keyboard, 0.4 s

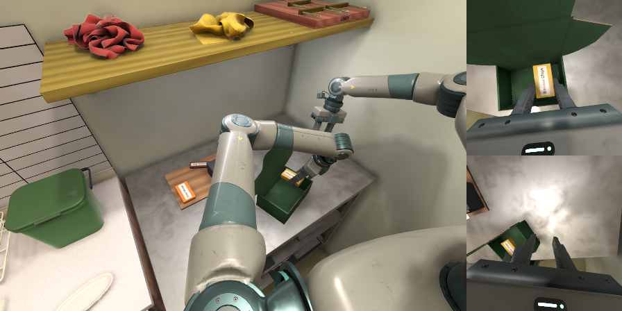R 364 629 708, -17 97 -19, 97 20 13, 44. L 252 688 565, -31 91 26, 65 0 76, 46. Base. Camera 809, -1 70 71, 100 1 0

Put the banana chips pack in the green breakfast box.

L> a4 f54 w3 x3
